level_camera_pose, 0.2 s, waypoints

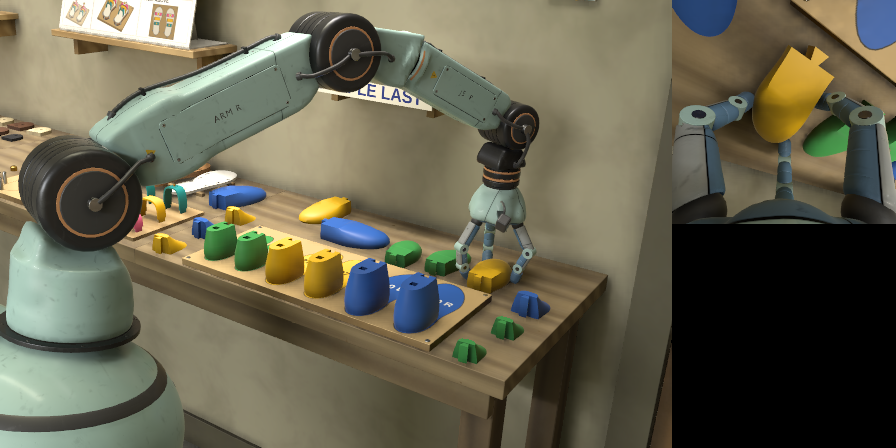R 280 537 1237, -1 100 0, -81 -1 58, 72, tips 0 -45 147, 37 22 146, -38 23 146. Base. Camera 552, 1 35 94, 100 -3 0
R570634559499600500419499558072t500500500i500500500m500500500 B500500500

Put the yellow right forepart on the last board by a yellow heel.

R569629559499600501419499558057t500509499i494494499m508493498
